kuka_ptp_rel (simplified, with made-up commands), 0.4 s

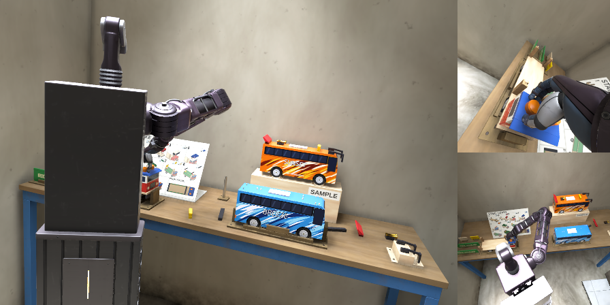R joints 110 44 -138 121 57 -23 43, 436 -91 948, -2 -1 -100, 61 79 -2, 29, tips 12 18 104, 20 60 105, 5 60 105, -8 34 54, -18 32 50. Torso joints 709. Base. Camera -1021 -190 1358, 96 -18 -20, -16 -98 11

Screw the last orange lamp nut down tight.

PTP_REL {A1 -3.03, A2 1.89, A3 4.64, A4 -5.89, A5 45.65, A6 -2.12, A7 -58.72}
GRIP(29.9)
SET_index({index_x 0.1, index_y 1.5, index_z 1.0})
SET_ring({ring_x 0.0, ring_y 0.0, ring_z 1.5})
